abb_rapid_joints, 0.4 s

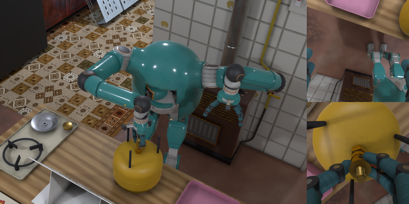R joints 121 41 -72 87 104 -98 -140, 491 -11 250, -3 -2 -100, -83 -56 4, 14, tips 0 -16 144, 12 15 146, -12 16 146. L joints 137 93 -74 104 -58 115 -41, 394 319 417, 0 0 -100, 0 -100 0, 126, tips 0 75 145, 12 -74 147, -12 -74 147. Torso joints 413. Base. Camera 1617 259 1524, -73 -15 -66, -25 96 7
T_ROB_R: MoveAbsJ [120.8,40.6,-72.2,86.6,103.9,-97.9,-139.9], vmax, fine, tool0;
T_ROB_R: g_MoveTo 14.1;
T_ROB_R: Set_thumb [0.0,-15.5,144.3];
T_ROB_R: Set_index [11.5,15.2,145.9];
T_ROB_R: Set_middle [-11.5,16.2,146.1];
T_ROB_L: MoveAbsJ [137.5,93.0,-74.4,104.0,-58.2,115.3,-41.1], vmax, fine, tool0;
T_ROB_L: g_MoveTo 126.1;
T_ROB_L: Set_thumb [0.0,75.1,145.4];
T_ROB_L: Set_index [11.5,-74.1,146.5];
T_ROB_L: Set_middle [-11.5,-74.1,146.5];
Set_torso [412.6];
Set_base [0.0,0.0,0.0];

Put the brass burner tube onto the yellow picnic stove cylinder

T_ROB_R: MoveAbsJ [120.4,40.6,-72.2,86.8,103.6,-97.6,-139.9], vmax, fine, tool0;
T_ROB_R: g_MoveTo 0.0;
T_ROB_R: Set_thumb [0.0,6.6,133.3];
T_ROB_R: Set_index [11.5,-2.1,138.8];
T_ROB_R: Set_middle [-11.5,-3.0,138.0];
T_ROB_L: MoveAbsJ [137.4,92.9,-74.4,104.0,-58.2,115.3,-41.1], vmax, fine, tool0;
